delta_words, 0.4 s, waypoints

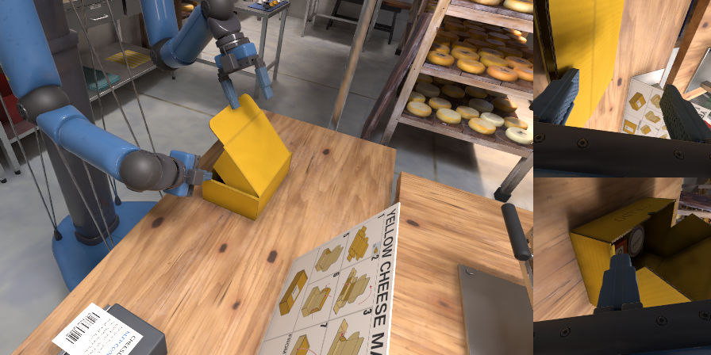R -86 538 639, 43 57 70, 12 -81 58, 0. L 9 381 766, 44 83 -34, 76 -54 -36, 93. Base. Camera 643, 8 63 77, 99 -13 0

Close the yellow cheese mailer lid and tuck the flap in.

R right 7 down 17 away 16 tipaway 0 L left 5 down 6 away 2 tipaway 1 open 1 B500500500
